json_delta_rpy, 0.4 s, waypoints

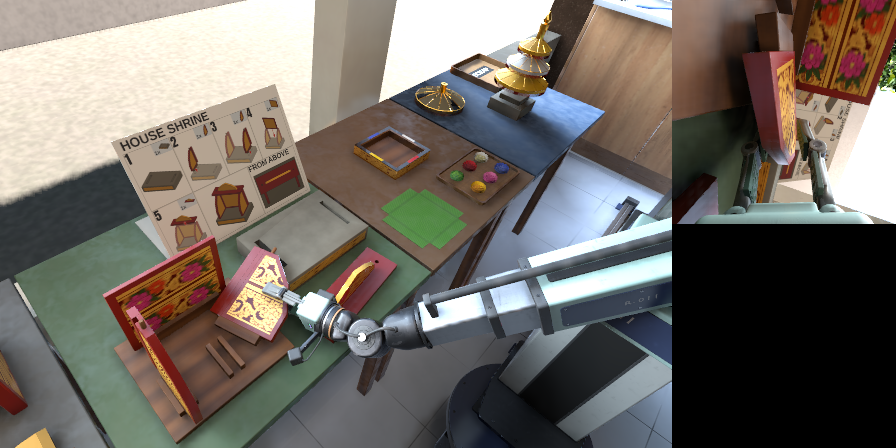R 470 -575 48, 22 -95 -22, 26 -16 95, 34. Base. Camera 774 -180 772, -54 -45 -71, -70 71 9

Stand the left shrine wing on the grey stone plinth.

{"arm": {"position": {"x": 2.4, "y": -6.8, "z": 4.2}, "rotation": {"roll": 0.0, "pitch": 0.0, "yaw": 0.5}, "grip": 0.00}, "base": {"forward": -0.2, "left": 0.0, "turn_left": 0.0}}
